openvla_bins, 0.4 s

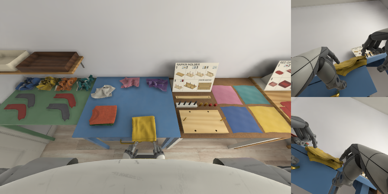R 63 378 729, -22 -32 92, -1 -95 -33, 42, tips 12 11 134, 16 91 135, 7 47 80, -11 44 71. L -64 379 731, 46 -29 84, 0 94 33, 42, tips 12 -11 134, 16 -91 136, 7 -47 80, -11 -43 71. Base. Head 0 54. Camera 1589, 0 -59 -81

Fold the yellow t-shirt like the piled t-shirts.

126 113 143 128 128 128 105 128 128 128 128 128 128 128 128 128 128 128 128 131 113 142 128 128 128 103 128 128 128 128 128 128 128 128 128 128 128 128 128 128 128 128 128
